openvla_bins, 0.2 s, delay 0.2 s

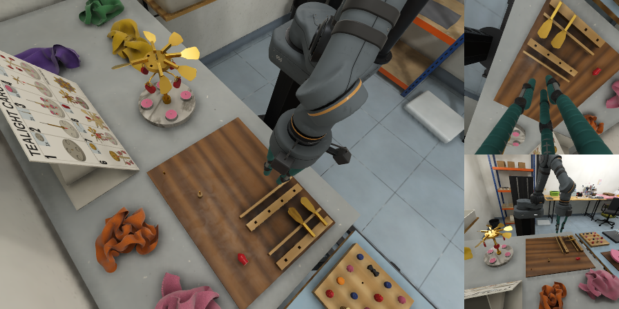R 109 44 607, -9 44 90, 41 84 -36, 28. Base. Camera 700, 8 -45 -89

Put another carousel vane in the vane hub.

154 161 130 133 106 84 55 128 128 128
